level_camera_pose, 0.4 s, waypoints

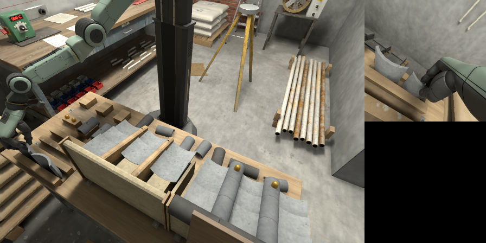R -646 678 494, 0 100 0, -46 0 -89, 4, tips 19 43 149, 31 64 151, 8 66 150, -13 48 75. Base. Camera 788, 2 72 69, 100 -3 0
R338670374500600500454500411004t500500500i500500500m500500500r500500500 B500500500

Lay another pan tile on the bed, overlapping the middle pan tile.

R339649374497600494454493412000t503524491i497486495m499491496r500501495
